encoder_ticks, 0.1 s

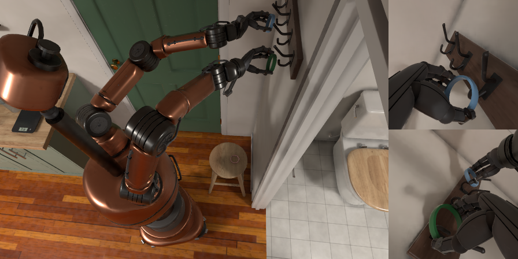R joints -38 20 -27 104 -130 28 45, 622 -172 1621, 70 -68 -24, 70 72 0, 59, tips 13 5 104, 18 77 105, 3 77 105, -10 72 102. L joints 8 70 77 60 -140 47 141, 763 -31 1626, 69 -69 -22, -71 -70 0, 59, tips 13 -5 104, 18 -76 106, 3 -76 106, -10 -71 102. Torso joints 489. Camera 96 -536 2317, 22 43 -88, 78 -62 -10
1612,2270,1746,3226,564,2370,2558,59,13,5,104,18,77,105,3,77,105,-10,72,102,2136,2841,2924,2725,457,2582,3654,59,13,-5,104,18,-76,106,3,-76,106,-10,-71,102,489

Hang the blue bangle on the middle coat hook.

1641,2282,1752,3205,531,2347,2583,44,13,24,102,18,67,106,3,70,105,-10,70,102,2098,2859,2914,2660,460,2560,3636,44,13,-24,103,17,-66,106,3,-69,105,-10,-68,102,489
